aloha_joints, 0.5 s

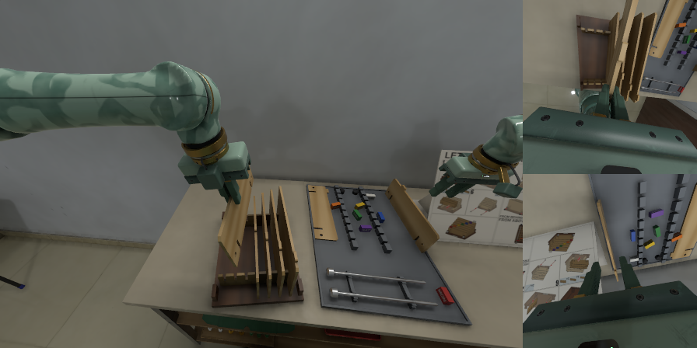R joints 101 72 -92 82 -120 93 -14, 535 -512 979, 22 -1 -97, 8 100 1, 34. L joints 119 32 -96 113 132 -90 102, 434 60 1062, 7 -20 -98, -9 -98 20, 5. Torso joints 294. Base. Head 0 39. Camera 169 0 1341, 78 0 -63, 0 -100 0
[2.083, 0.554, -1.676, 1.973, 2.303, -1.569, 1.786, 0.05, 1.771, 1.259, -1.600, 1.427, -2.093, 1.629, -0.239, 0.31, 0.294, 0.000, 0.000, 0.000, 0.002, 0.681]

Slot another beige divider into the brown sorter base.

[2.031, 0.404, -1.845, 1.983, 2.123, -1.528, 2.044, 0.00, 1.773, 1.260, -1.600, 1.431, -2.095, 1.631, -0.237, 0.31, 0.294, 0.000, 0.000, 0.000, 0.002, 0.681]
